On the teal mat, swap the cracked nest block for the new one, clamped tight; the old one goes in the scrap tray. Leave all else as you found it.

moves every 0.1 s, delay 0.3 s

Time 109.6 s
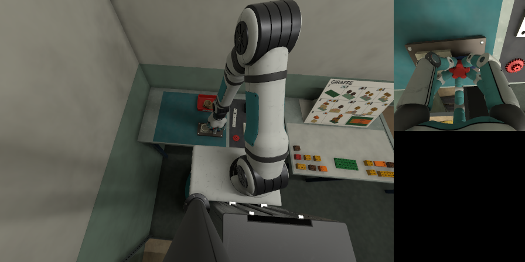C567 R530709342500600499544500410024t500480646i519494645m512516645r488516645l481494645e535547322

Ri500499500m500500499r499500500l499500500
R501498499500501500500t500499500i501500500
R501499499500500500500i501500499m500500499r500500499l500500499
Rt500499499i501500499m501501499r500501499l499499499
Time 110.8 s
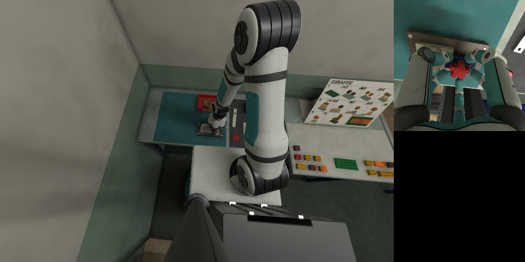C567 R529709342500600500573500432046t500468647i529490646m518525646r482525646l470490646e535547322

R501499499500447500500
R501499499500447501500
R501499499500447501500
R501499499500446500500
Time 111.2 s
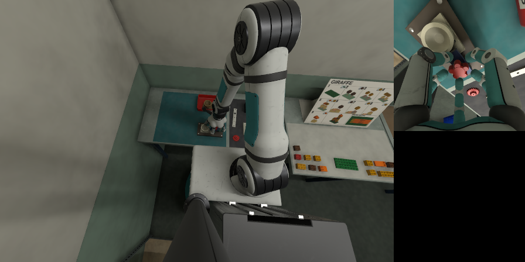C567 R529709342501600500600499504047t500468647i530490646m519526646r482525646l470490647e535547322

R501500499500447500500
R500500499500447500500
R501499499500447500500
R501499499500447500500
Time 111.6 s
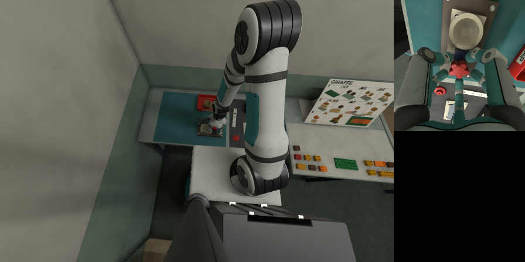C567 R529709342500600500567500574047t500468647i530490646m519526646r482525646l470490647e535547322

R501499499500447500500
R501499499500447500500
R501499500500448500500
R501499500500448500500
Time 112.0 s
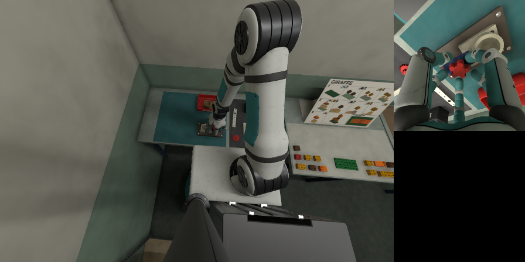C567 R529709342500600500493500600047t500468647i530490646m519526646r482525646l470490647e535547322

R500499499500447500500
R500499499500447500500
R501499499500447500500
R501499499500447500500
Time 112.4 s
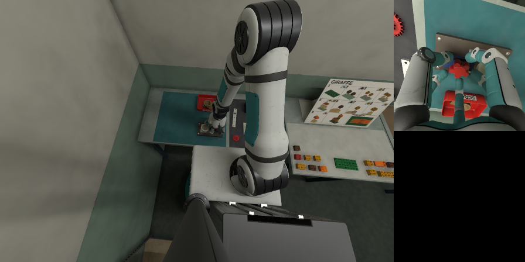C567 R529709342500600500424500565047t500468647i530490646m519526646r482525646l470490647e535547322

R501500499500448500500
R501500499500448500500
R501499499500447500500
R501499499500457500500
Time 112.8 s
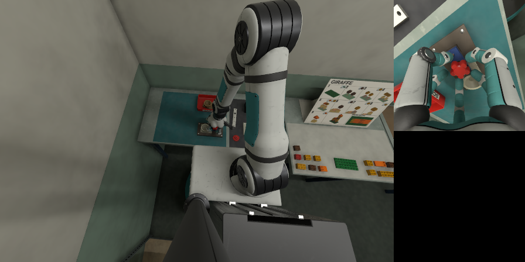C567 R529709342500600500400500491047t500468647i530490646m519526646r482525646l470490647e535547322

R501499499500478500500
hold
hold
Rt500502500i499500500m499499500l501500500
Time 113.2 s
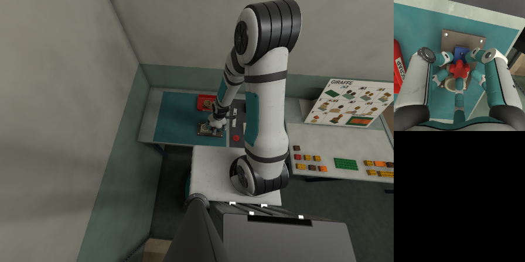C567 R529709342500600500428500430047t500468647i530490646m519526646r482525646l470490647e535547322

R500499499500502501500t500505500i496501500m497496500r502497500l505501500
Rt500508500i493502500m495494500r504494500l508503500
R501499499500503500500t500510500i490503500m494492500r506492500l510503500
R501499499500507500500t500511500i489504500m493491500r507491500l511504500
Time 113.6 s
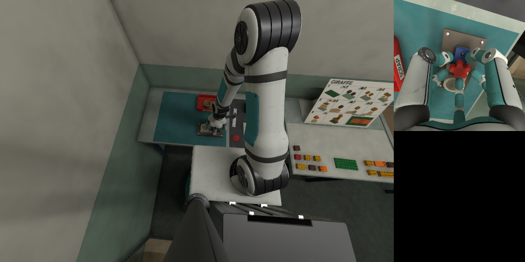C567 R529709342500600500429500430046t500469647i529490646m518525646r482525646l471490647e535547322

R501499499500514500500t500506500i490503500m496494500r506492500l505502500
R501500499500530500500t500502499i498501499m499498499r500499500l502501499
R501500499500545500500t500511493i486505491m491487491r508488492l515504491
R501500499500551500500t500520487i474509481m483477481r515478482l527508481
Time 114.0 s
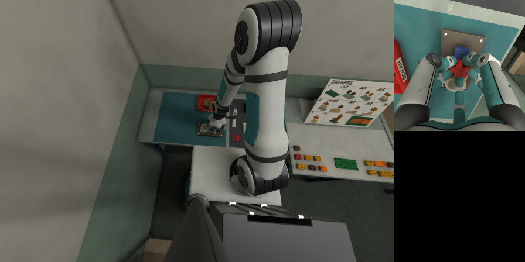C567 R529709342500600500423500436027t500479648i521493648m513518648r487518647l480494648e535547322

R501500499500553500500t500526482i466511473m479471473r520472474l535510473
R500499500500553500500i467510475m480472475
R500498500500553500500t500524484r519473476l533510475
R501498500501553500500
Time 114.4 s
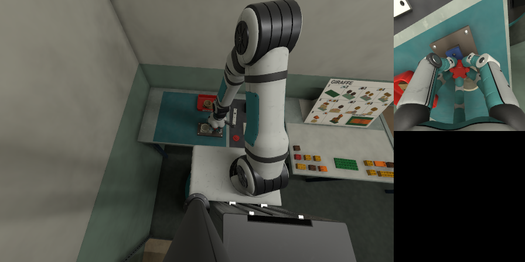C567 R529709342500600500400500496023t500481646i519494646m512517646r488516646l481494646e535547322

R501498500501553500500
R500498500500552500500
R500498500500552500500
R501498500500553500500
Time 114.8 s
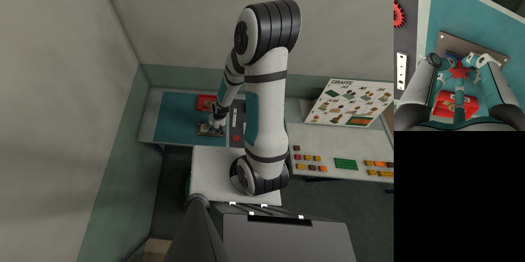C567 R530709342500600500428500569022t500481646i518494646m512516645r489516645l482495646e535547322

R501498500501553500500
R501498500501553500500
R501498500500553500500
R501498500500553500500
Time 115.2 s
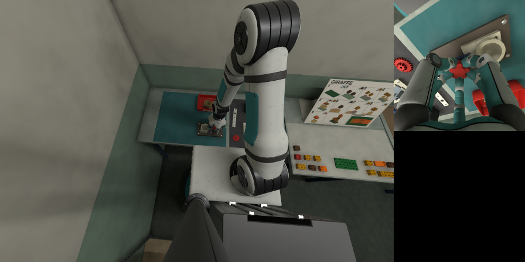C567 R529710342500600500499500600022t500481646i518494646m512516645r489516645l482494646e535547322

R501498500501553500500
R501498500501552500500
R501498500500552500500r518473477l533509476
R501498500500553500500
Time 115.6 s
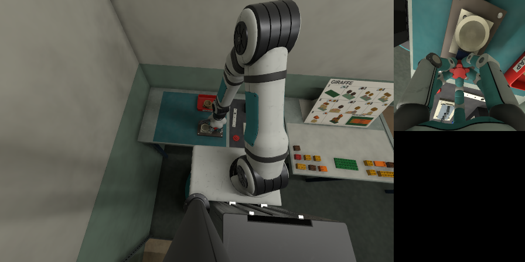C567 R529710342500600500571500571022t500481646i518494646m512516645r489516645l482494646e535547322

R501498500500552500500
R501498500500548500500
R501498500500543500500
R501498500501537500500m478474476r516472477l533507476
